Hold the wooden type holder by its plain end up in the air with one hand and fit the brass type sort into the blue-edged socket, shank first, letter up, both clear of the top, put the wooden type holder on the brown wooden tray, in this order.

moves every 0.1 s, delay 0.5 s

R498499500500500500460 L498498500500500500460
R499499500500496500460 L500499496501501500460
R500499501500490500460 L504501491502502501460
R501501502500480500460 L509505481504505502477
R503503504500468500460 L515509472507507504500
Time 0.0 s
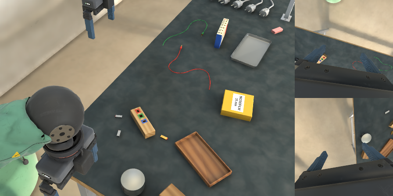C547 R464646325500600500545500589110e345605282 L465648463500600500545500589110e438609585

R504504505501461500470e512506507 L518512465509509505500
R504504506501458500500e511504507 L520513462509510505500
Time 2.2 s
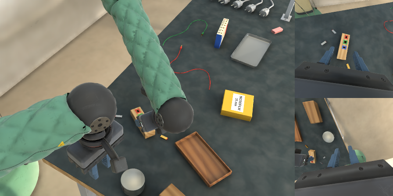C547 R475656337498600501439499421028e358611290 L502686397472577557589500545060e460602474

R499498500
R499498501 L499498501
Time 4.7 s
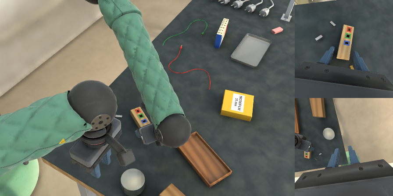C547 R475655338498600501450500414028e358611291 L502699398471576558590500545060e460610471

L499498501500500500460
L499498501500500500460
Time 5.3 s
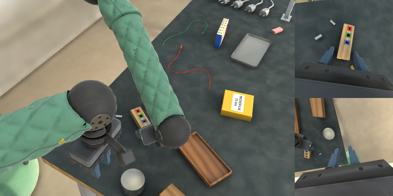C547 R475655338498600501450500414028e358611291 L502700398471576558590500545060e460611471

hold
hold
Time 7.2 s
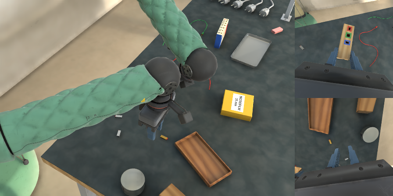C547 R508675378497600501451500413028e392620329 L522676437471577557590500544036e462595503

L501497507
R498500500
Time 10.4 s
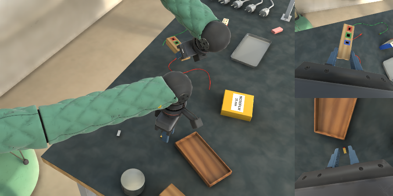C547 R518698390498600501451500413028e399632346 L533672460471577558590500544036e462593516

hold
R499499500500500500472
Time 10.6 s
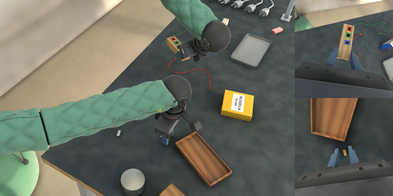C547 R518701390497600501451500413028e399634347 L534673460471577558590500544036e462593516

hold
hold
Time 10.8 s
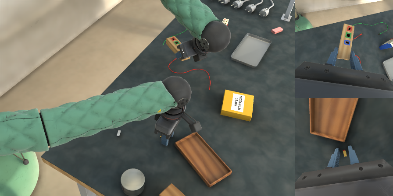C547 R518702390498600501451500413028e399634347 L533672460471577558590500544036e462593516

hold
R498499499
hold
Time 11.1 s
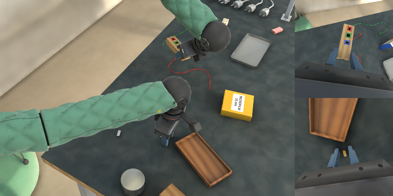C547 R518702390498600501451500413028e399634346 L533672460471577558590500544036e462593516

hold
hold
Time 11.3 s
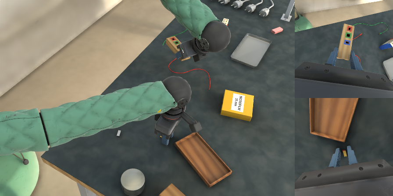C547 R518702390498600501451500413011e399634347 L533672460471577558590500544036e462593516

R498492500 L494497496500496500500
R497484500500500499500 L488496491500490501500
R496470502501497495500e499489495 L479494485500482502500e503512484
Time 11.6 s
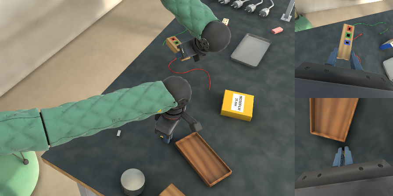C547 R518702390498600501451500413007e399634347 L533672460471577558590500544036e462594516

R494459505503494490500e493486481 L471493479500476503500e503513486
R489453509505490482500e484490465 L466491475500472504500e502515491
R485455514506486476500e476497455 L465491474500470504500e503515495
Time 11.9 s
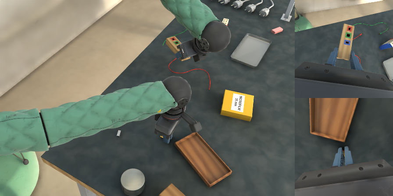C547 R518702390498600501451500413007e399634347 L533672460471577558590500544036e462594516

R482457517505483472500e472501453 L464491473500468505500e502513500
R480459521504483470500e472504458 L464492474500469505500e501510505
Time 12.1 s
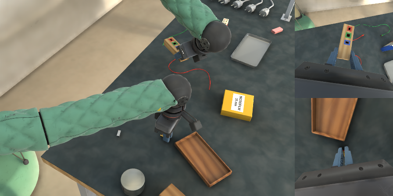C547 R518699390498600501451500413007e399633346 L531672458467576555586501550036e462594515

R479462523502484469500 L466493475501470505500
R477462525501485468500 L465492474502469505500
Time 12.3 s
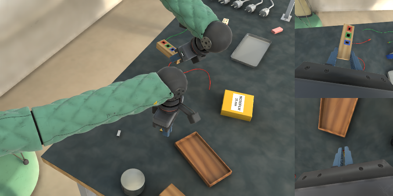C547 R517691391505600503455505411007e396628339 L526671454457576549576502565036e462595515

R476465525499487469500 L466492474502469505500
R474467526497488468500 L468492475502469505500
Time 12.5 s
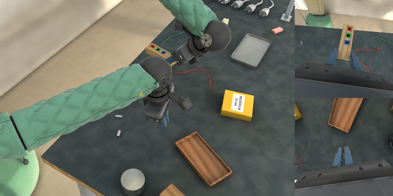C547 R514682394522597508466515407007e390626327 L518670449445574538560504580036e462596517

R473469527496489467500 L473492479502473504500e498513520
R473470529495490467500e486538492 L478494483502477504500e497516519
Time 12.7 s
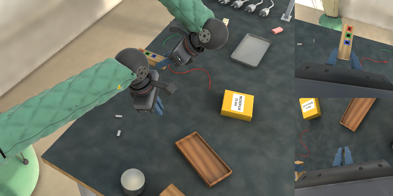C547 R510673398541590514482523404007e384625317 L511669443435572525541505591036e462596521

R472475530495493471500 L484496488501483503500e499515512
R472482530496495475500 L490497493500489502500e500512506
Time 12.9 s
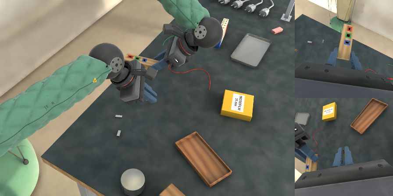C547 R505665403560578520499526403007e377626309 L504667437429570510519504598036e461597526

R478497523497497482500 L495497497500495501500e501510500
R486510515498499489500
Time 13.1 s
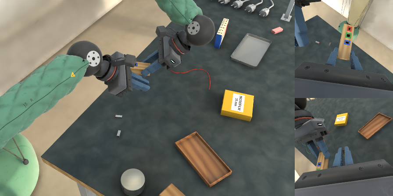C547 R500658409574562524513522403007e372628304 L497666432426567495496503600036e460597532

R493514507499500495500
R497511502500500498500 L499498499
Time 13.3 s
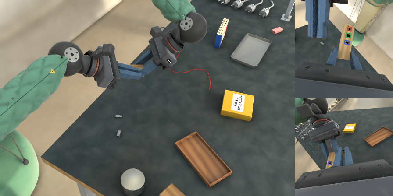C547 R494651415585544528525513404007e369634301 L492665428426566484479501598036e459599538

R499505500
hold
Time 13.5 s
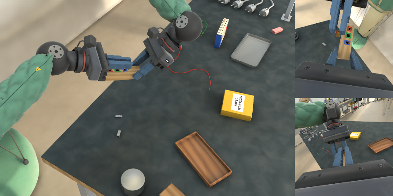C547 R488647421591529530530505405007e367643302 L490665427427564477470500595036e458601541

hold
hold
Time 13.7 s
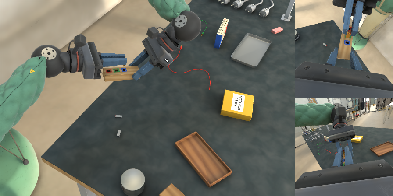C547 R485649425593521531531501405007e366650303 L490665426427564476469500595036e458601542

hold
hold
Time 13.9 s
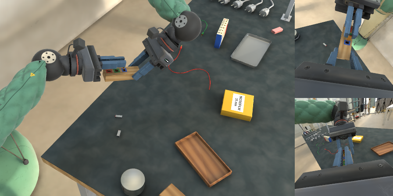C547 R485652426593520531531500405007e366653303 L490665426427564476469500595036e458601542

R498498498
L499499499
hold
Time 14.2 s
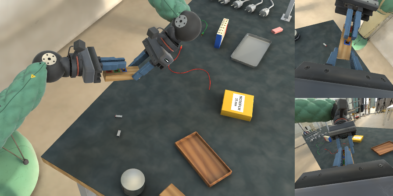C547 R485653426593520531531500405007e366654304 L490664426427564476469500595036e458601542

R499499499
L498498500
hold
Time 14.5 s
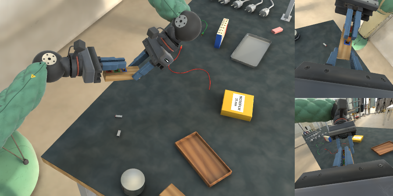C547 R485653426593520531531500405007e366654304 L490665426427564476469500595036e458601542

R498498500
hold
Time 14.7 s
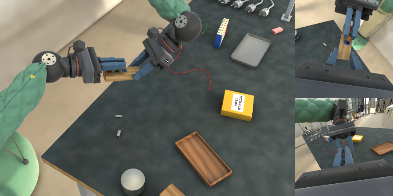C547 R485653425593520531531500405007e366654303 L490665426427564476469500595036e458602542

hold
hold
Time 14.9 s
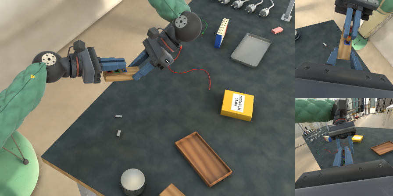C547 R485653425593520531531500405007e366654303 L490665426427564476469500595036e458602541

hold
R500499501
R501501502500501500500
hold
R499500500
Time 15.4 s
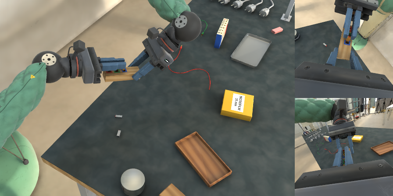C547 R485653425593520531531500405007e365654303 L490665426427564476469500595036e458602542

hold
R498500500
R498500500
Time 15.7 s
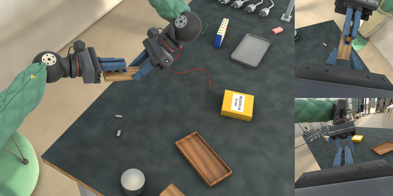C547 R485653425593520531531500405007e366654303 L490665426427564476469500595036e458602542

R499500500
R499500499
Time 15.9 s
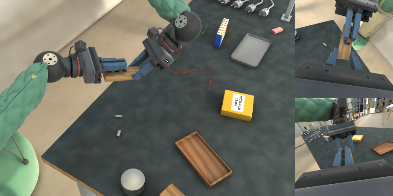C547 R485654426593520530530500405007e366655304 L490665426427564476469500595036e458602542

R498500499
hold
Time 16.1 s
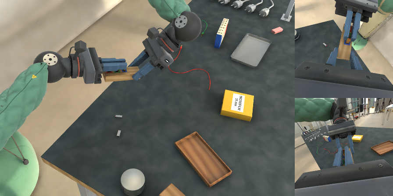C547 R485654426593520530530500405007e366655304 L490665426427564476469500595036e458602542

hold
R498501500
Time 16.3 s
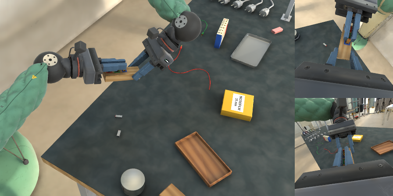C547 R485654426593520530530500405007e366655304 L490665426427564476469500595036e458602542

R498503500
R498503500
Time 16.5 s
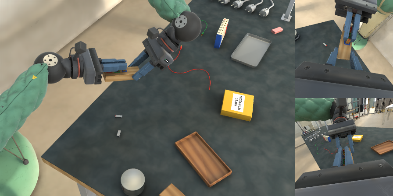C547 R485654426593520530530500405007e366655304 L490665426427564476469500595036e458602542

R497503499
R497502499
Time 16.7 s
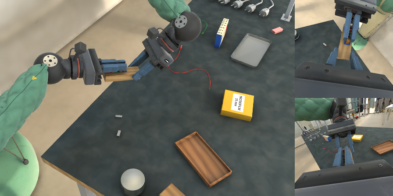C547 R485655426593520530530500405007e366656304 L490665426427564476469500595036e458602542

R498502500
hold
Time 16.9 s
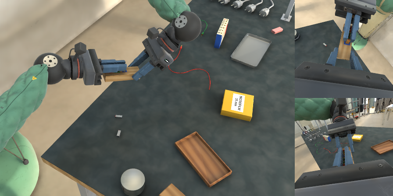C547 R485655426593520530530500405007e366656304 L490665426427564476469500595036e458602542

hold
hold
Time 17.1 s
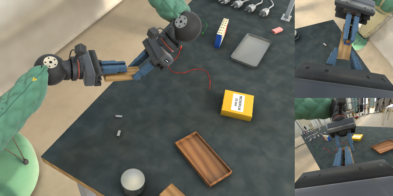C547 R485656426593520530530500405007e365657304 L490665426427564477469500595036e458602542

R498499499500500500515
hold
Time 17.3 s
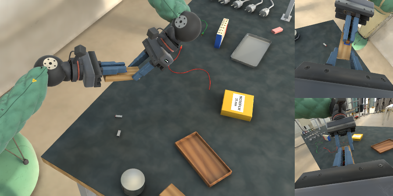C547 R485657425593520530530500405007e365657304 L490665426427564477469500595036e458602542

hold
R499499500
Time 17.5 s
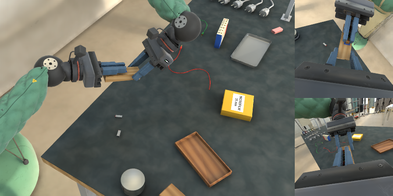C547 R485657426593520530530500405007e365658304 L490665426427565477469500595036e458602542

hold
hold
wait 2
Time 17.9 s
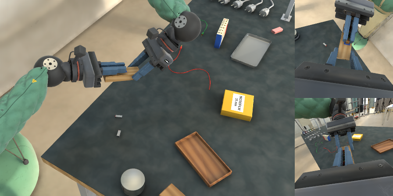C547 R485657425593520530530500405009e365658304 L490665426427565477469500595036e458602542

R494493498
R488486496
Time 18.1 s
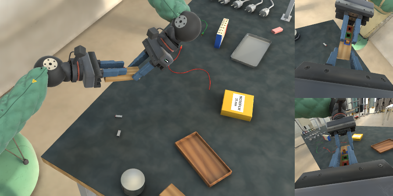C547 R485657426593520530530500405022e365658304 L490665426427564476469500595036e458602542

R479478494
R471472491 L499498499500499500500
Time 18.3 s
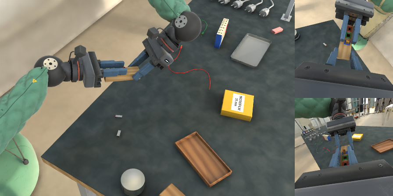C547 R485657426593520530530500405022e365658304 L490665426427564476469500595036e458602542

R468472490 L502499496501495500500
R470476491 L506501493502490500500e503513495
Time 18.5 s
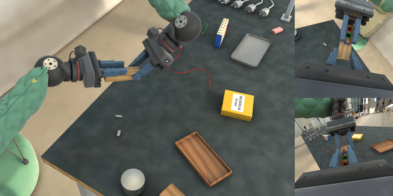C547 R485657426593520530530500405022e365658304 L490665426427564476469500595036e458602542

R478484494 L513504486503481499500e503518498
R486490496 L521507480504473499500e502520500
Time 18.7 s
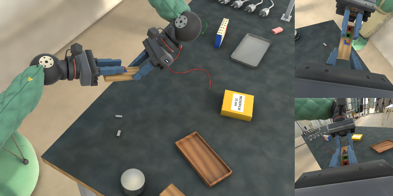C547 R482654424593520530530500405022e364656303 L490665426427564476469500595036e458602542

R493495498 L527508474505469498500e503519496
L529509471505468498500e503512493
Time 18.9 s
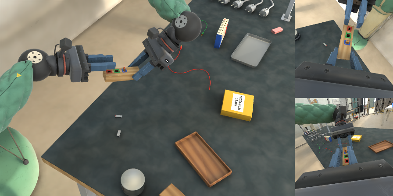C547 R475648422593520530530500405022e362653299 L490665426427564476468500595036e458602542

L530509468504467498500e504503488
L530510468504467498500e504498485
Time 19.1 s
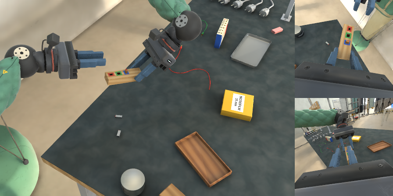C547 R469644421593520530530500405022e359649296 L492665424430565470459498591036e458603542

L530510469504467497500e504495483
L530510470503467497500e505492479
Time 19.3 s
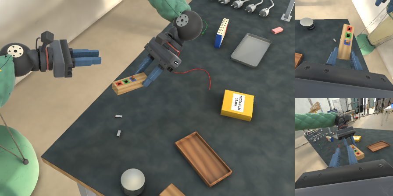C547 R467642420593520530530500405022e358648294 L497668419438567458441495580036e458606544

R498498500 L530511470503467497500e505486473
L530513469503466497500
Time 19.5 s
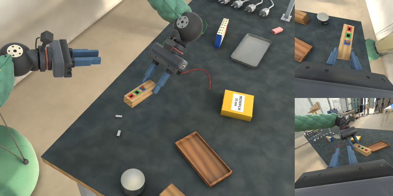C547 R467642420593520530530500405022e357648294 L504670413451569448423493563036e458608544

L529514470503466496500
L528515470503467496500e503465441
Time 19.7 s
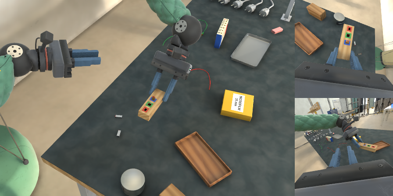C547 R467642420593520530530500405022e357648294 L511673406465572440410492542036e459607542

L528516470502470497500e499458424
L527518473501473497500e496464416
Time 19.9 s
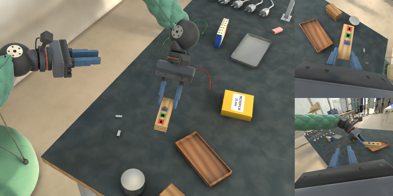C547 R467642420593520530530500405022e357648294 L518676399482574435402493519036e459604539

L521519479501480497500e495480424
L516520485501488497500e497498438
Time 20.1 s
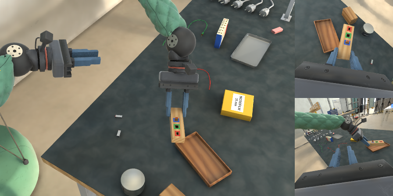C547 R467642420593520530530500405022e357648294 L525679393499575434400494494036e460599534

L509520492e501514462
L504517496500498499500e505523480
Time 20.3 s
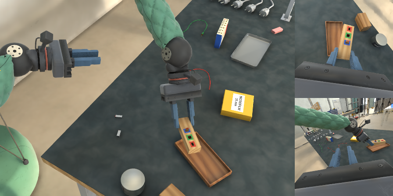C547 R467642420593520530530500405022e357648294 L531684386516576437404496471036e460591523

R499498501 L501512500e506523491
L499507500e505520494
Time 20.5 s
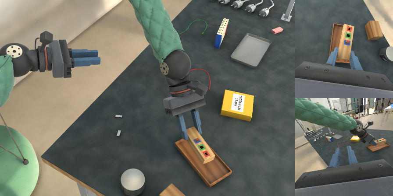C547 R467642420593520530530500405022e357648294 L537688381528576442411498454036e459581507

L498502500e504517496
L498500499e504517497
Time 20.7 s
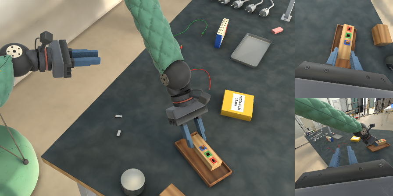C547 R467642420593520530530500405022e358648294 L540693378533576444414499448036e458577495

Le505518498
hold
